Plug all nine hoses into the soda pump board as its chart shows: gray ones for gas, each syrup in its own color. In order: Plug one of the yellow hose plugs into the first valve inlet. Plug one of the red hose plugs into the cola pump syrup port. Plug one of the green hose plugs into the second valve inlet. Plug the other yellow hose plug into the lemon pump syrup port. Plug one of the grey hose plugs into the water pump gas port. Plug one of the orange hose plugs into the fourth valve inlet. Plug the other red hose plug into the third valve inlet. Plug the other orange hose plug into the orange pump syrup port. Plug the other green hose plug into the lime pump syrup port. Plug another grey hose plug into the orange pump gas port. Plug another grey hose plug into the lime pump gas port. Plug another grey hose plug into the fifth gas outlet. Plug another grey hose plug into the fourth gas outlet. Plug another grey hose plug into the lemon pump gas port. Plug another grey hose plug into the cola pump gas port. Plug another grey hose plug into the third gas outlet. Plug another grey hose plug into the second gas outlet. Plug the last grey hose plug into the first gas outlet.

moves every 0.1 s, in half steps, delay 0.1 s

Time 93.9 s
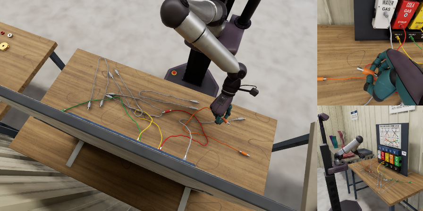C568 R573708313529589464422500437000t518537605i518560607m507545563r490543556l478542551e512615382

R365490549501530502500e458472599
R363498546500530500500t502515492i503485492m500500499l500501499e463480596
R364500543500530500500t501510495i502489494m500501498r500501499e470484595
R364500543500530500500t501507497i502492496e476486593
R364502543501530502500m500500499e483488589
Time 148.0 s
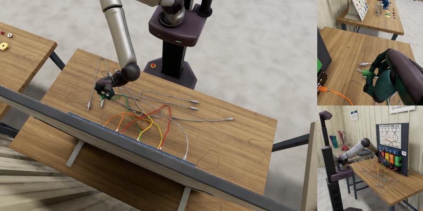C568 R436704338477589460413500550002t518534606i518557608m506545563r490543556l478542551e450616419

R455534436502476499500
R423542430502484499500
R430540426500490500500
R452534431
R467526443
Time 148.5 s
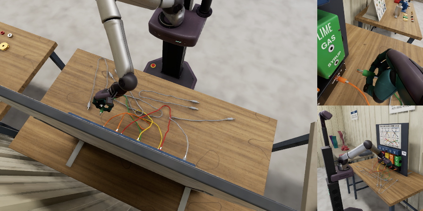C568 R431711322484589458406500535002t518534606i518557608m506545563r490543556l478542551e448624412

R482514464
hold
hold
hold
hold
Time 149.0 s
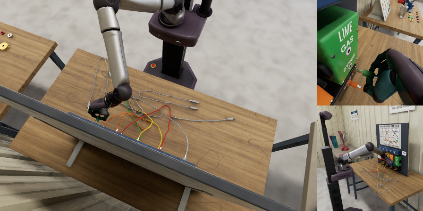C568 R427715314484589458406499535002t518534606i518557608m506545563r490543556l478542551e449630406

hold
R498498501
R497498499
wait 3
R500496496502506499500
R498492489502510496500
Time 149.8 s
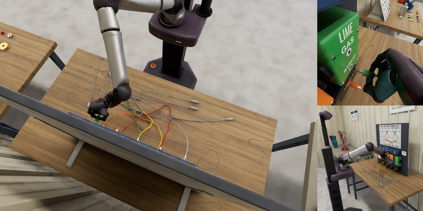C568 R426715314484589458406499535002t518534606i518557608m506545563r490543556l478542551e449630406

R498492485505510497500
R498494485505506497500
R495496489
R496498490502500499500
R497498492
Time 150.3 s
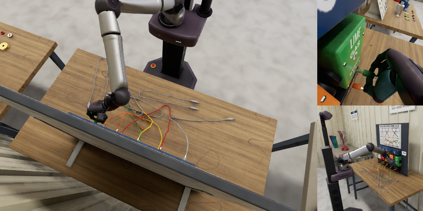C568 R426714311483591461408500540002t518534606i518557608m506545563r490543556l478542551e450632403

R497498492
hold
hold
hold
R498498501
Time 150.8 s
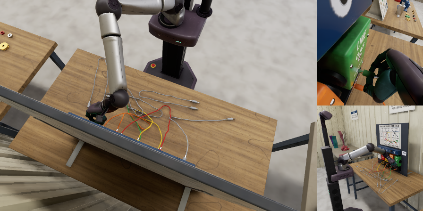C568 R425714310484591462408500540002t518534606i518557608m506545563r490543556l478542551e451633401

R499498498
R497498495497500502500
R497498492494500501500e496510498
R496496490490500504500
R496494486490500504500
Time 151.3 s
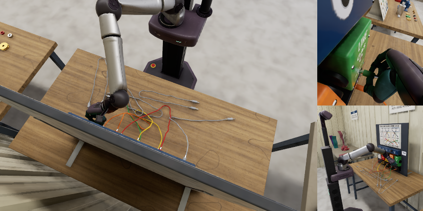C568 R425713309483590460408500540002t517534606i518557608m506545563r490543556l478542551e451633401

R496494486
R497494483
R496494482
R496494482498500501500
R497494483
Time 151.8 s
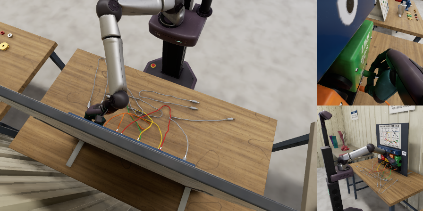C568 R424713306482588457408500540001t515535606i518558608m506545563r490543556l478542551e451634400

hold
hold
R501496497
R501498506
R503498508
R503498508
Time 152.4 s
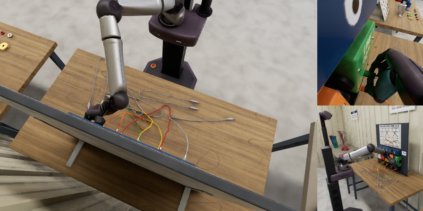C568 R424713306481588456408500540001t516535606i518557608m506545563r490543556l478542551e451635400

hold
R503498505
hold
hold
Rt502511495i502489494
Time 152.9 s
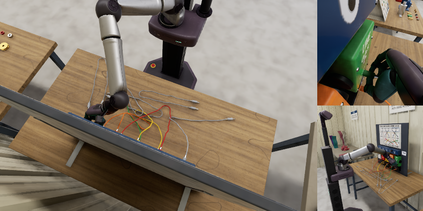C568 R424713306481588456408500540002t517534606i518557608m506545563r490543556l478542551e451634401

Rt499500500i500499500
Rt500498500i500502500
Rt500496500i500504500
Rt500492500i499509498m500499503r500499502l500499501
Rt500491501i499509498m500500506r500497503l501497503
Rt500497500i499506499m500500506r500499505l500499504
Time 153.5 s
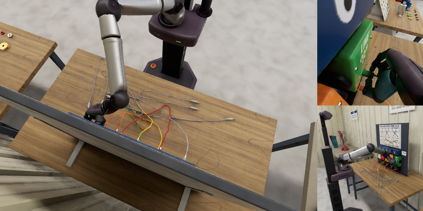C568 R424713307481588456408500540011t517528607i518564608m506544564r490542557l478542551e451634401

Ri500501500m500500506r500499504l501498504
R503486508t500503499m500499505r500501505l500499506
R506466517500502500500m500499504r500499505
R514448538500512500500m500500503r500499504
R526444564502528499500
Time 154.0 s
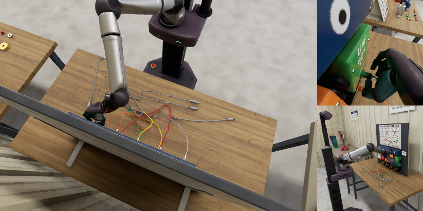C568 R424710308481588457409500541013t517527606i517567607m506543573r490541564l478539559e451632402

R536462588503546498500r500500501l501500501
R540490605505558497500e505480508
R536522614505564497500e497502502
R531546613504566495500
R527562611504566495500
